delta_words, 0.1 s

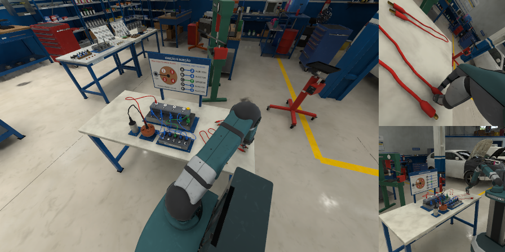R 403 809 577, 10 99 -7, 58 0 82, 3, tips 15 33 124, 16 58 125, 6 44 72. Base. Head -61 46. Camera 1626, 0 72 69, 100 0 0

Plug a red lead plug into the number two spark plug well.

R right 2 away 4 tipnear 3 ccw 8 tipright 5 close 3t501509498i501491497m500500497 B500500500
